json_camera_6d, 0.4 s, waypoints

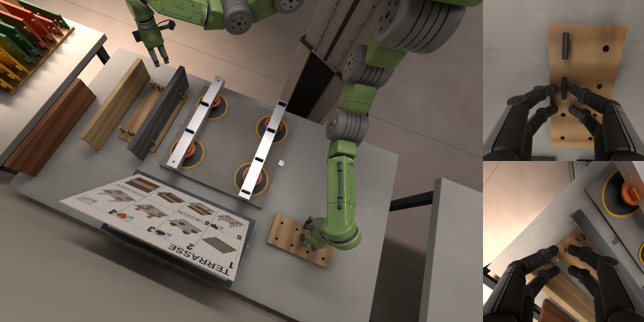R -316 -393 874, -6 32 94, 46 85 -26, 13, tips 19 -14 146, 18 14 147, -18 14 146, -18 -15 146. L 247 265 829, -6 33 94, -38 86 -32, 16, tips 19 16 146, 18 -16 147, -18 -16 147, -18 17 146. Base. Camera 1691, 6 -33 -94
{"right": {"position": [-0.316, -0.393, 0.874], "rotation": [0.885, -0.419, 0.204, 0.461, 0.848, -0.260], "gripper": 0.013, "thumb": [0.019, -0.014, 0.146], "index": [0.018, 0.014, 0.147], "middle": [-0.018, 0.014, 0.146], "ring": [-0.018, -0.015, 0.146]}, "left": {"position": [0.247, 0.265, 0.829], "rotation": [0.922, 0.380, -0.076, -0.383, 0.865, -0.325], "gripper": 0.016, "thumb": [0.019, 0.016, 0.146], "index": [0.018, -0.016, 0.147], "middle": [-0.018, -0.016, 0.147], "ring": [-0.018, 0.017, 0.146]}, "base": [0.000, 0.000, 0.000]}

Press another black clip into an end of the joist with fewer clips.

{"right": {"position": [-0.316, -0.392, 0.874], "rotation": [0.885, -0.419, 0.203, 0.461, 0.848, -0.260], "gripper": 0.000, "thumb": [0.019, -0.006, 0.146], "index": [0.018, 0.006, 0.147], "middle": [-0.018, 0.007, 0.146], "ring": [-0.018, -0.007, 0.146]}, "left": {"position": [0.247, 0.265, 0.829], "rotation": [0.922, 0.380, -0.076, -0.384, 0.865, -0.325], "gripper": 0.002, "thumb": [0.019, 0.009, 0.146], "index": [0.018, -0.008, 0.147], "middle": [-0.018, -0.008, 0.147], "ring": [-0.018, 0.009, 0.146]}, "base": [0.000, 0.000, 0.000]}
